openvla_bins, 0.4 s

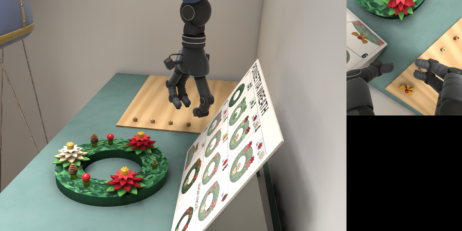R 44 -14 1008, -4 92 40, -53 -36 77, 46, tips 0 -35 159, 15 33 160, -15 33 160. Base. Camera 476, 3 -92 -40

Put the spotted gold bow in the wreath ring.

182 114 176 130 79 106 77 128 128 128 128 128 128 128 128 128 128 128 128
